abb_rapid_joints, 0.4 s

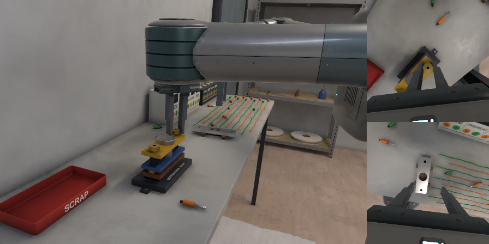R joints 111 67 -112 126 -85 84 -120, 470 -363 944, 0 0 -100, -6 -100 0, 84. L joints 88 15 -88 98 88 -92 35, 572 -11 916, 0 0 -100, -74 -68 0, 29. Torso joints 668. Base. Camera 381 786 1194, 20 -94 -29, -97 -22 6
T_ROB_R: MoveAbsJ [110.7,67.3,-111.7,125.8,-85.1,83.6,-119.9], vmax, fine, tool0;
T_ROB_R: g_MoveTo 84.0;
T_ROB_L: MoveAbsJ [87.7,15.1,-88.0,97.9,87.8,-91.6,35.3], vmax, fine, tool0;
T_ROB_L: g_MoveTo 28.5;
Set_torso [668.5];
Set_base [0.0,0.0,0.0];

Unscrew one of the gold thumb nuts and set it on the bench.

T_ROB_R: MoveAbsJ [110.4,67.3,-111.8,125.9,-85.5,83.3,-119.8], vmax, fine, tool0;
T_ROB_L: MoveAbsJ [86.4,15.1,-86.8,97.9,86.7,-92.6,96.9], vmax, fine, tool0;
T_ROB_L: g_MoveTo 0.9;
Set_torso [671.9];
